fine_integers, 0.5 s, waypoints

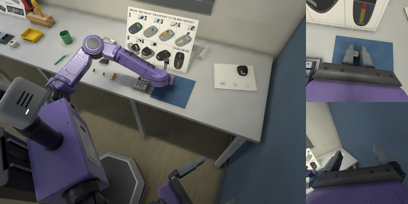R 411 -366 442, 100 3 -7, 3 -100 6, 94. L 649 215 32, 54 37 -75, 57 -82 0, 23. Camera 281 -379 915, 19 49 -85, 88 -47 -6
41069,-36605,44212,22817,995,21281,9400,64938,21520,3159,-26341,-8339,-9864,2300

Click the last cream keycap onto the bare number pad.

41063,-36599,44214,22804,970,21275,9400,64881,21548,3043,-26354,-8310,-9857,1000
